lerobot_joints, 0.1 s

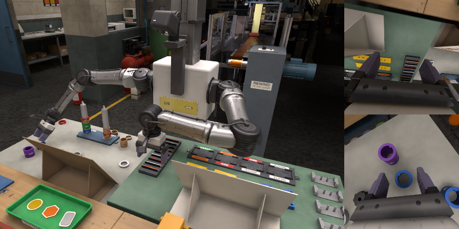R joints 65 87 -131 55 45 26 -113, 304 -844 76, 68 -21 -70, -30 -95 -1, 68. L joints 87 25 -83 111 89 -96 86, 447 44 309, 0 0 -100, 0 -100 0, 94. Torso joints 387. Base. Camera 1111 425 865, -82 -37 -44, -42 91 2
{"right_j1.pos": 65.4, "right_j2.pos": 86.9, "right_j3.pos": -130.6, "right_j4.pos": 55.2, "right_j5.pos": 45.1, "right_j6.pos": 26.2, "right_j7.pos": -113.3, "right_grip.pos": 72, "left_j1.pos": 86.6, "left_j2.pos": 25.1, "left_j3.pos": -83.3, "left_j4.pos": 111.2, "left_j5.pos": 89.0, "left_j6.pos": -95.9, "left_j7.pos": 85.9, "left_grip.pos": 100, "t1.pos": 387.5, "forward.pos": 0.0, "left.pos": 0.0, "turn_left.pos": 0.0}

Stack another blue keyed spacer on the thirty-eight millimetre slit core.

{"right_j1.pos": 62.4, "right_j2.pos": 84.7, "right_j3.pos": -131.0, "right_j4.pos": 52.7, "right_j5.pos": 50.2, "right_j6.pos": 27.8, "right_j7.pos": -115.4, "right_grip.pos": 72, "left_j1.pos": 86.6, "left_j2.pos": 25.0, "left_j3.pos": -83.3, "left_j4.pos": 111.2, "left_j5.pos": 89.0, "left_j6.pos": -95.9, "left_j7.pos": 86.0, "left_grip.pos": 100, "t1.pos": 387.5, "forward.pos": 0.1, "left.pos": 0.0, "turn_left.pos": 0.0}
